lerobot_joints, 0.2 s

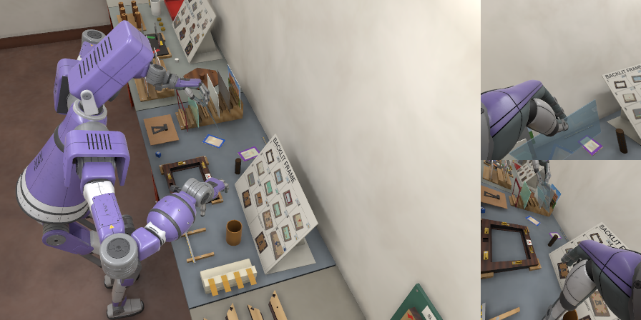R joints 8 85 12 129 89 -47 -9, 402 -253 183, 6 6 -100, 71 70 8, 96, tips 15 -12 123, 21 106 124, 4 106 125, -13 107 122. L joints 94 83 -85 130 12 -22 94, 500 196 237, 42 -47 -78, -86 9 -51, 0, tips 16 -42 124, 20 -54 125, 4 -52 125, -12 -50 121. Torso joints 443. Base. Camera 150 -1142 1388, 25 63 -73, 95 -32 4
{"right_j1.pos": 7.6, "right_j2.pos": 85.3, "right_j3.pos": 11.6, "right_j4.pos": 129.4, "right_j5.pos": 88.8, "right_j6.pos": -47.1, "right_j7.pos": -8.8, "right_grip.pos": 100, "right_thumb_x.pos": 14.9, "right_thumb_y.pos": -12.1, "right_thumb_z.pos": 123.1, "right_index_x.pos": 21.1, "right_index_y.pos": 105.7, "right_index_z.pos": 124.2, "right_middle_x.pos": 4.0, "right_middle_y.pos": 106.4, "right_middle_z.pos": 125.3, "right_ring_x.pos": -12.5, "right_ring_y.pos": 106.7, "right_ring_z.pos": 121.6, "left_j1.pos": 94.2, "left_j2.pos": 83.3, "left_j3.pos": -85.0, "left_j4.pos": 130.2, "left_j5.pos": 12.3, "left_j6.pos": -22.1, "left_j7.pos": 93.8, "left_grip.pos": 0, "left_thumb_x.pos": 15.5, "left_thumb_y.pos": -42.3, "left_thumb_z.pos": 124.3, "left_index_x.pos": 19.7, "left_index_y.pos": -54.5, "left_index_z.pos": 125.3, "left_middle_x.pos": 3.9, "left_middle_y.pos": -52.5, "left_middle_z.pos": 124.7, "left_ring_x.pos": -12.4, "left_ring_y.pos": -50.1, "left_ring_z.pos": 121.5, "t1.pos": 442.6, "forward.pos": 0.0, "left.pos": 0.0, "turn_left.pos": 0.0}

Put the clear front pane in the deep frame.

{"right_j1.pos": 7.6, "right_j2.pos": 85.3, "right_j3.pos": 11.5, "right_j4.pos": 129.4, "right_j5.pos": 88.8, "right_j6.pos": -47.0, "right_j7.pos": -8.8, "right_grip.pos": 100, "right_thumb_x.pos": 14.9, "right_thumb_y.pos": -12.0, "right_thumb_z.pos": 123.1, "right_index_x.pos": 21.1, "right_index_y.pos": 105.6, "right_index_z.pos": 124.2, "right_middle_x.pos": 3.9, "right_middle_y.pos": 106.3, "right_middle_z.pos": 125.3, "right_ring_x.pos": -12.6, "right_ring_y.pos": 106.7, "right_ring_z.pos": 121.6, "left_j1.pos": 84.4, "left_j2.pos": 76.4, "left_j3.pos": -80.2, "left_j4.pos": 134.4, "left_j5.pos": -11.0, "left_j6.pos": -32.0, "left_j7.pos": 110.3, "left_grip.pos": 0, "left_thumb_x.pos": 17.0, "left_thumb_y.pos": -65.1, "left_thumb_z.pos": 114.3, "left_index_x.pos": 19.6, "left_index_y.pos": -41.1, "left_index_z.pos": 119.7, "left_middle_x.pos": 4.7, "left_middle_y.pos": -46.6, "left_middle_z.pos": 121.9, "left_ring_x.pos": -12.0, "left_ring_y.pos": -48.1, "left_ring_z.pos": 120.4, "t1.pos": 442.6, "forward.pos": -0.1, "left.pos": 0.2, "turn_left.pos": 0.0}
